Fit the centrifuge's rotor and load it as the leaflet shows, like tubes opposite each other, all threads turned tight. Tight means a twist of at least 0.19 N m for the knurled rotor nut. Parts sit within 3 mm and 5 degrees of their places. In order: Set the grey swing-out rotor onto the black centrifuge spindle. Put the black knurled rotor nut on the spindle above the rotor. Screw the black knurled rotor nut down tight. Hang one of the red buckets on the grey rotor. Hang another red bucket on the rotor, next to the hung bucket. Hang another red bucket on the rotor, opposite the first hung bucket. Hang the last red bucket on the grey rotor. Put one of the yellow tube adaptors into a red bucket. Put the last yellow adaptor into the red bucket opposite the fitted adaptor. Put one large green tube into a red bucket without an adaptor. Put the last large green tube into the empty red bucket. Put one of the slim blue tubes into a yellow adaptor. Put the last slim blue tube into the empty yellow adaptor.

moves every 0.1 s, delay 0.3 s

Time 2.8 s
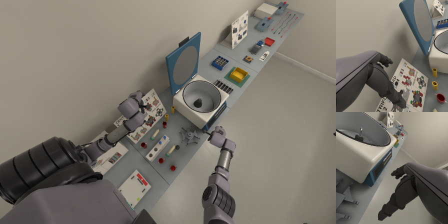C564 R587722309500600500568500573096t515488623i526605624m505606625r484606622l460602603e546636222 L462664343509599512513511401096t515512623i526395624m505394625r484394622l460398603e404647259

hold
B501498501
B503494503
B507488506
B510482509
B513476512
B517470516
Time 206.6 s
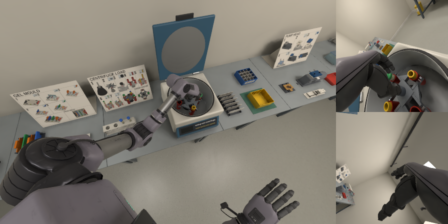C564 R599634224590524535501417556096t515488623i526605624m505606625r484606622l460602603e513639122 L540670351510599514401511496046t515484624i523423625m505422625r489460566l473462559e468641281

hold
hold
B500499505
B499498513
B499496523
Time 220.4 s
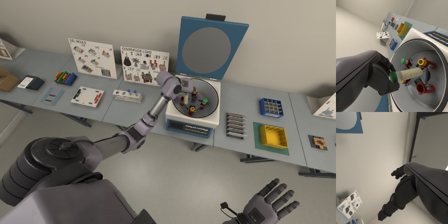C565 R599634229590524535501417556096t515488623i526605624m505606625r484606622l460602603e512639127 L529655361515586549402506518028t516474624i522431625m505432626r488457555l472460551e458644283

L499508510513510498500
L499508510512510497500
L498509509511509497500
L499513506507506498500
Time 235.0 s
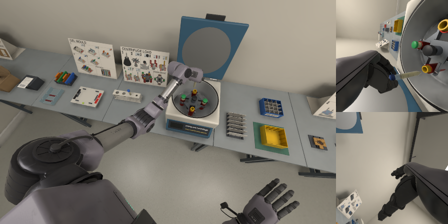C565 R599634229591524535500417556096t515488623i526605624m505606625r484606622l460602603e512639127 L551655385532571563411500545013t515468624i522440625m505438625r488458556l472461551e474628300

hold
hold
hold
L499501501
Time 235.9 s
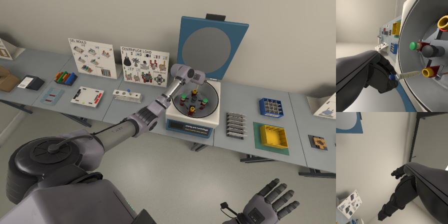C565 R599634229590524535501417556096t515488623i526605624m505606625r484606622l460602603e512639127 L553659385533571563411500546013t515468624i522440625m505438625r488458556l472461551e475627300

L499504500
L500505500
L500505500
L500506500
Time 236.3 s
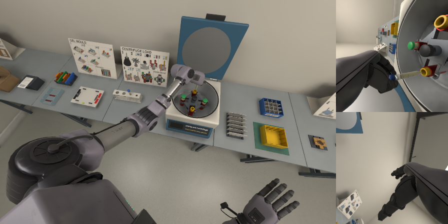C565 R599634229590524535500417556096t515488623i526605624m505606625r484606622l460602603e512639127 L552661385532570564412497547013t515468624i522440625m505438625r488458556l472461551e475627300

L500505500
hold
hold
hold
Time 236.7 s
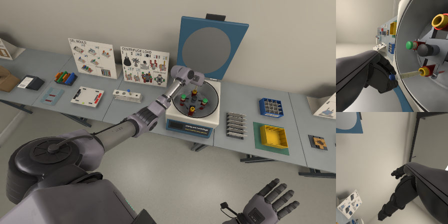C565 R599634229590524535500417556096t515488623i526605624m505606625r484606622l460602603e512639127 L552663385532570564412497547013t515468624i522440625m505438625r488458556l472461551e475627300

L500507499500499501500
L500514499
L500521499
L500525500
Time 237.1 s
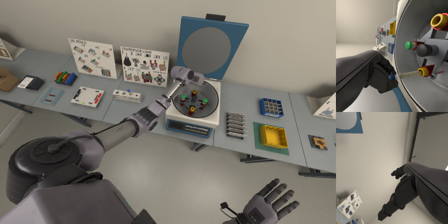C565 R599634229590524535501417556096t515488623i526605624m505606625r484606622l460602603e512639127 L552664385531571564412497547013t515468624i522440625m505438625r488458556l472461551e475627300

L500527500
L500525500
L500523500
L500520500
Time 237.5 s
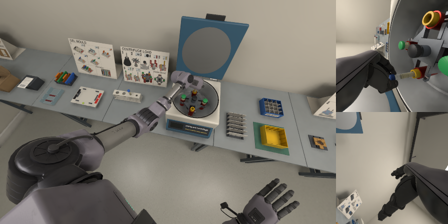C565 R599634229590524535501417556096t515488623i526605624m505606625r484606622l460602603e512639127 L553674385530571564411496546013t515468624i522440625m505438625r488458556l472461551e476627300

L499515500
L499511500
hold
hold
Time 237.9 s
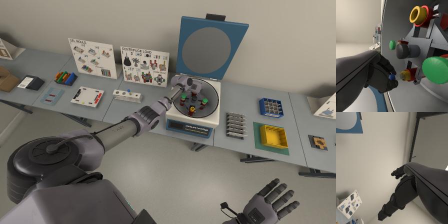C565 R599634229590524535500417556096t515488623i526605624m505606625r484606622l460602603e512639127 L553683385530571564411496546013t515468624i522440625m505438625r488458556l472461551e477625301

L500500500
hold
Lt502485496i499507498m500506498r500499500l500499500
Lt501495498i500502499m500502499
Lt500501500i500499500m500499500r500501500l500501500
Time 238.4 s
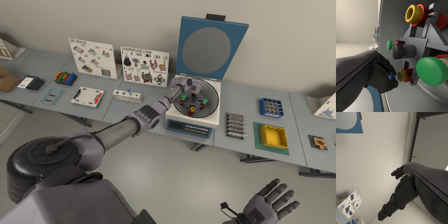C565 R599634229590524535501417556096t515488623i526605624m505606625r484606622l460602603e512639127 L552685385530571564411496546013t515468624i522440625m505438625r488458556l472461551e477624302

Lr500501500l500501500
Li500499500m500499500
Lt500501500m500499500
Lt500503500i500497500m500497500
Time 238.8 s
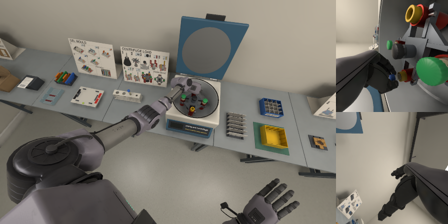C565 R599634229590524535500417556096t515488623i526605624m505606625r484606622l460602603e512639127 L552685385530571564411496546017t515470624i522438625m505437625r488458556l472461551e477624302

Lt500504500i500496500m500496500
Lt500502500m500498500
Lt500501500i500497500m500499500r500501504l500501503
Lr500501505l500501505
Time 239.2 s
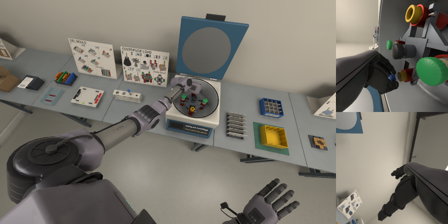C565 R599634229590524535500417556096t515488623i526605624m505606625r484606622l460602603e512639127 L552685385530571564411496546022t515472624i522436625m505434625r488458556l472461551e477624302

Lr500500507l500501505
Lr500501506l500501505
hold
Lr500501502
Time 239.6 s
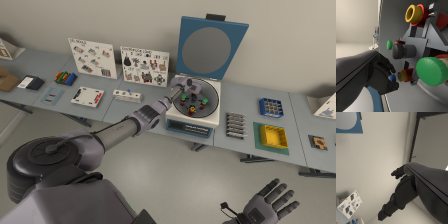C565 R599634229590524535500417556096t515488623i526605624m505606625r484606622l460602603e512639127 L552685385530571564411496546025t515473624i522433625m505433625r489459561l473462556e477624302

L500499500t500502500i500498500m500498500r500500501l500500501
L500492500
L499484500500499500500
L491479501500496500500t500504500i500496500m500496500
L479478501500492500500
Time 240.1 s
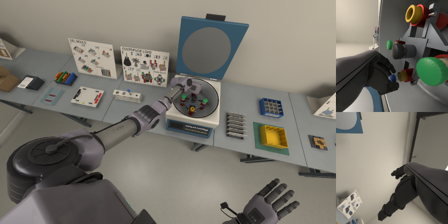C565 R599634229590524535500417556096t515488623i526605624m505606625r484606622l460602603e512639127 L552684385530571564411496546026t515474624i522432625m505433625r489460565l473463559e477624302

L465483501499488500500
L456489502499484500500
L452493503499482500500
L452494502499482500500
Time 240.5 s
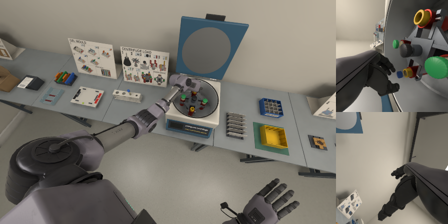C565 R599634229590524535500417556096t515488623i526605624m505606625r484606622l460602603e512639127 L548676386526571566409496541034t515477624i523428625m505429625r489460566l473463559e473630298

L452494502499482500500
L451494503499482500500
L451496504498482500500
L452499503498482500500
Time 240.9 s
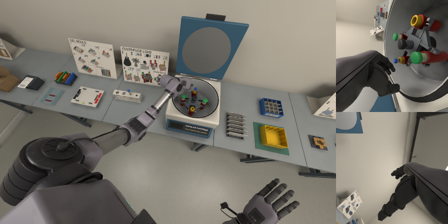C565 R599634229590524535500417556096t515488623i526605624m505606625r484606622l460602603e512639127 L525672386508572569401497514036t515478624i523427625m505428625r489460566l473463559e456642289

L452503503499482500500
L452507503499482499500
L451510504499482499500
L452511503499482500500
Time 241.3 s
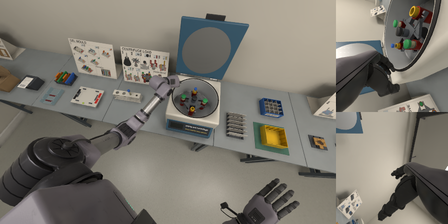C565 R599634229590524535500417556096t515488623i526605624m505606625r484606622l460602603e512639127 L506671388492574567400497491036t515478624i523427625m505428625r489460566l473463559e445645287

L453511503499482500500
L452511503499482499500
L451512504500482499500
L452512504500482499500
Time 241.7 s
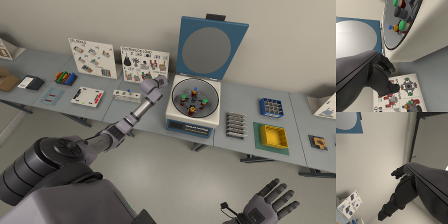C565 R599634229590524535500417556096t515488623i526605624m505606625r484606622l460602603e512639127 L484674389476575561406498465036t515478624i523427625m505428625r489460566l473463559e431646285

L453511504499482499500
L451511504499482499500
L450512504499482499500
L450512503499482499500
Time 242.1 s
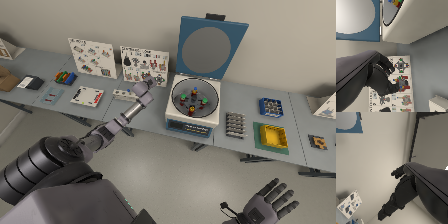C565 R599634229590524535500417556096t515488623i526605624m505606625r484606622l460602603e512639127 L463679390462576552419499441036t515478624i523427625m505428625r489460566l473463559e419644284

L455510503500483499500
L459509504500485500500
L466508503500488500500
L476506502500492500500
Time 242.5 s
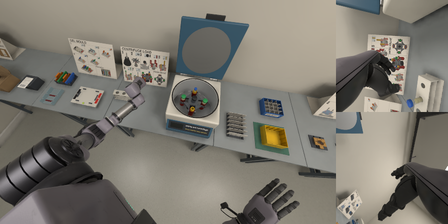C565 R599634229590524535500417556096t515488623i526605624m505606625r484606622l460602603e512639127 L439685391450578537440500420036t515478624i523427625m505428625r489460566l473463559e407639285

L488503501500495500500
hold
hold
hold
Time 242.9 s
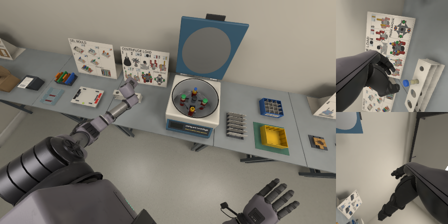C565 R599634229590524535500417556096t515488623i526605624m505606625r484606622l460602603e512639127 L426688392445578529453500412036t515478624i523427625m505428625r489460566l473463559e404637286

hold
L497508501
L494517503
L491524504
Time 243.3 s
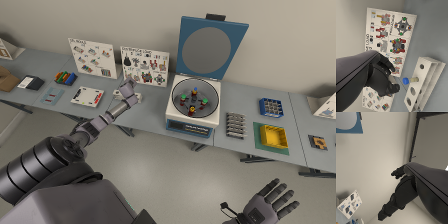C565 R599634229590524535500417556096t515488623i526605624m505606625r484606622l460602603e512639127 L426688392445578528454500411036t515478624i523427625m505428625r489460566l473463559e404637286

L489527505500501499500t500498500i500502500m500502500
L490525504t500496500i500501500m500501500
L493518503t501490498i500504499m500504499r500500499l500500499
L497510501t500499500i500501500m500501500r500500501l500499500
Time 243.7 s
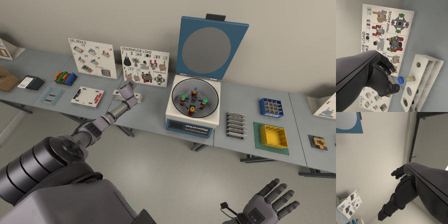C565 R599634229590524535500417556096t515488623i526605624m505606625r484606622l460602603e512639127 L423696393445579528454500411036t515478624i523427625m505428625r489460566l473463559e406638286

L499503501i500501500r500500501l500500501
Ll500500501
Lt500500501m500501500
Lt500496500i500504500m500505500
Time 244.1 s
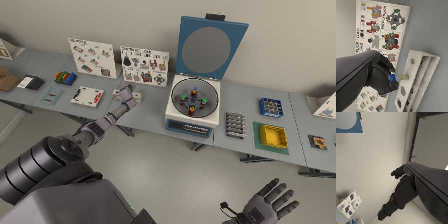C565 R599634229590524535501417556096t515488623i526605624m505606625r484606622l460602603e512639127 L420702395446579529453500412029t515474624i523430625m505430625r489460566l473462559e409639287

Lt500495500
Lt500494500i500504500m500505500
Li500504500m500505500
Lt500496500i500504500m500505500
Lt500500499i500504500m500500501
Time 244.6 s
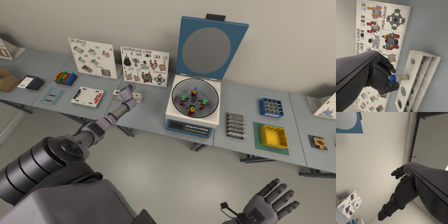C565 R599634229590524535500417556096t515488623i526605624m505606625r484606622l460602603e512639127 L420702395446579529453500412024t515472624i522433625m505434625r489460566l473462560e409639287

Li500504500m500499500
Lt500497499i500500499m500502499
Lt501489498i500503499m500506498r500500498l500500499
Lt502483496i500505498m500508497r500500497l500500497
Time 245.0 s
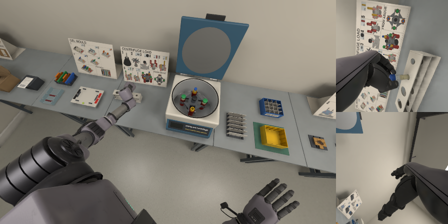C565 R599634229590524535500417556096t515488623i526605624m505606625r484606622l460602603e512639127 L420702395446579529453500412018t515470624i522437625m505437626r489460566l473462560e409639287

Li500506498r500500497
Lt501486496m500508497r500500497l500500497
Lr500500497l500500498
Li500506499r500500497l500500498
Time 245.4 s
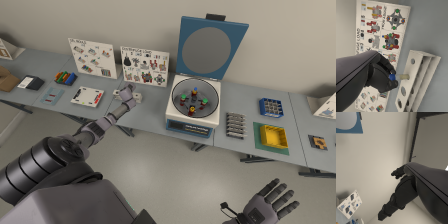C565 R599634229590524535500417556096t515488623i526605624m505606625r484606622l460602603e512639127 L420702395446579529453500412014t515467624i522438625m505438625r489460564l473462558e409639287

Lt502485495r500500497l500500498
Lm500509496r500499497l500500498
L500498500i499507498r500499497l500499498
L500491500t502484495l500499498
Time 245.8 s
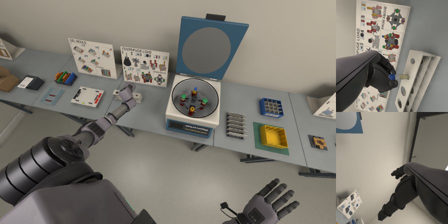C565 R599634229590524535500417556096t515488623i526605624m505606625r484606622l460602603e512639127 L420702395446579529453500412014t514467624i522438625m505438625r489460561l473462555e409639287

L500482500r500499498l500499498
L500473501
L502466500500501500500t502483494m500510496r500499499l500499499
L511463496500505500500t502482494i499508497r500499499
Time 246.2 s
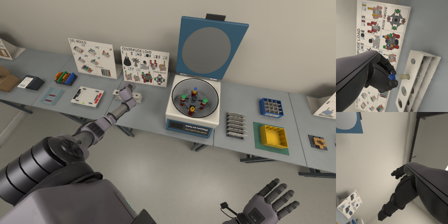C565 R599634229590524535500417556096t515488623i526605624m505606625r484606622l460602603e512639127 L420700395446579529453500412014t515467624i522438625m505438625r488459557l473462552e407638287

L521465491500510500500t503481493m500511495l500499499
L530472486500515500500r500499500
L535478484500518500500
L538480484499519500500
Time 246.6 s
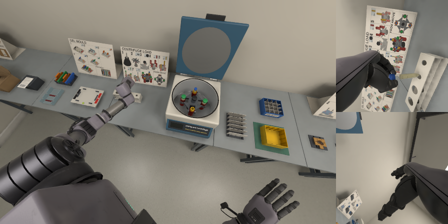C565 R599634229590524535500417556096t515488623i526605624m505606625r484606622l460602603e512639127 L424685393447579532449500414013t515467624i522439625m505438625r488457556l472461551e397633287

L539480484499519500500
L538481484500519500500
L538481483500519500500
L538481484500519499500t501482494m500510496
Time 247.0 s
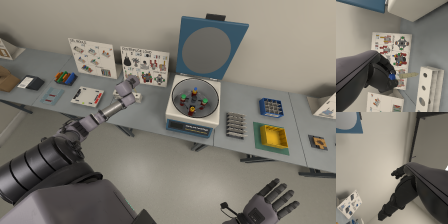C565 R599634229590524535501417556096t515488623i526605624m505606625r484606622l460602603e512639127 L439675387457579544428500431013t516467624i522438625m505439625r488457556l472460551e393631285

L539480484500519499500
L538481485499519500500
L538480485499519500500
L538480485500519499500
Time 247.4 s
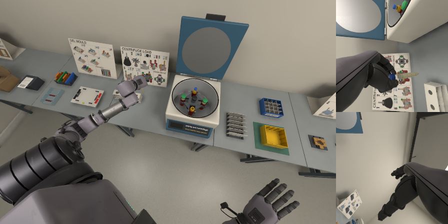C565 R599634229591524535501417556096t515488623i526605624m505606625r484606622l460602603e512639127 L454668381469578554413500450013t516467624i522438625m505439625r488457556l472460551e393631285

L537480485500519499500
L538480484499520500500
L538480485499520500500
L538481485500519500500
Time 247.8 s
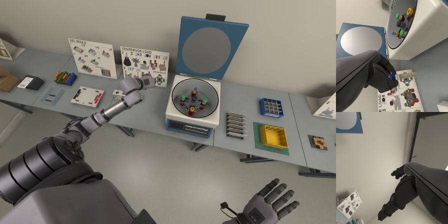C565 R599634229591524535501417556096t515488623i526605624m505606625r484606622l460602603e512639127 L470659375485578560403500476013t515467624i522439625m505438625r488457556l472460551e397633286

L538481485500519499500
L538483485499519499500
L538486486499519500500
L537495486500519500500
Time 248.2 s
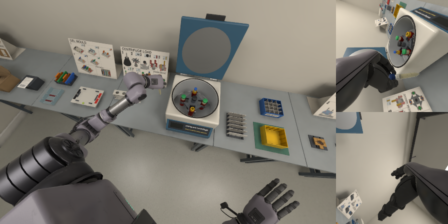C565 R599634229591524535501417556096t515488623i526605624m505606625r484606622l460602603e512639127 L489650367505578562400500508013t515467624i522439625m505438625r488457556l472460551e410637290

L538502485500519500500
L537507486499519500500
L538508486499519500500
L538509486500519500500
